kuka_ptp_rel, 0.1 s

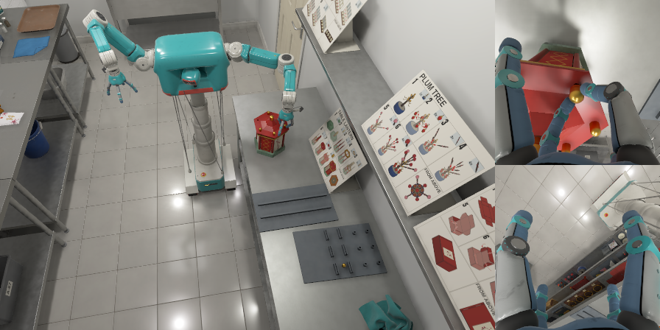R joints 12 144 0 118 -35 78 109, 293 -385 1284, 0 0 -100, 0 100 0, 126, tips 0 -73 123, 72 0 123, 0 72 123, -72 0 123. L joints 61 76 -56 79 -89 90 69, 491 493 1080, 0 -1 -100, 60 80 0, 14, tips 0 14 122, 82 0 119, 0 -13 122, -82 0 118. Torso joints 560. Base. Camera 1721 70 2451, -58 10 -81, 16 99 0

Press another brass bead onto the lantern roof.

L: PTP_REL {A1 -0.10, A2 -0.14, A3 -0.05, A4 -0.04, A5 -0.09, A6 -0.16, A7 0.04}
L: GRIP(0.0)
